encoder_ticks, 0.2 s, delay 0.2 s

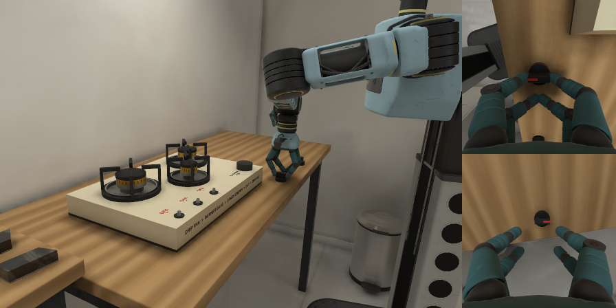R joints 71 87 -88 76 93 -73 12, 391 -600 77, 0 -1 -100, 92 -40 0, 51, tips 18 -34 131, 19 33 131, -19 33 131, -19 -33 131. L joints 79 10 -107 101 75 -74 -100, 342 -39 25, 0 -1 -100, 96 -27 0, 26, tips 19 21 130, 19 -21 131, -19 -5 126, -19 6 126. Torso joints 710. Base. Camera 296 956 361, 21 -94 -28, -97 -22 3
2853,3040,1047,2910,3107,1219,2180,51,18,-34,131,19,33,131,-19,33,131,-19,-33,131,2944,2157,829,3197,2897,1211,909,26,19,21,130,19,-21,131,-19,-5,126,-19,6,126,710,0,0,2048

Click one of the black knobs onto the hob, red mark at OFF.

2853,3041,1047,2911,3106,1219,2181,51,18,-34,131,19,33,131,-19,33,131,-19,-33,131,2992,2218,879,3266,2943,1162,974,11,19,2,123,19,8,118,-19,7,119,-19,-6,119,710,0,0,2048
